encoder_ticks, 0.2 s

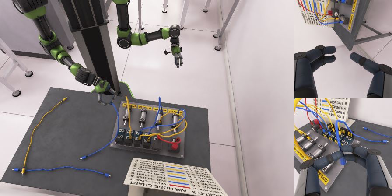R joints -23 -23 119 45 -37 60, 480 -36 188, 88 11 -47, 12 -99 0, 0, tips 0 -9 127, 12 4 132, -12 9 130. L joints 64 -9 120 20 -99 -74, 383 480 200, 87 -17 -47, -44 21 -88, 31, tips 0 24 129, 12 -24 130, -12 -24 130. Torso joints 735. Base. Camera 996 -41 1073, -46 22 -86, 39 92 2
1786,1781,3399,2563,1622,2728,0,0,-9,127,12,4,132,-12,9,130,2771,1949,3408,2278,919,1210,31,0,24,129,12,-24,130,-12,-24,130,735,0,0,2048

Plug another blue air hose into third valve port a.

1825,1885,3238,2787,1648,2419,0,0,3,118,12,-8,123,-12,-2,123,2771,1949,3408,2278,919,1210,31,0,24,130,12,-24,130,-12,-24,130,735,0,0,2048
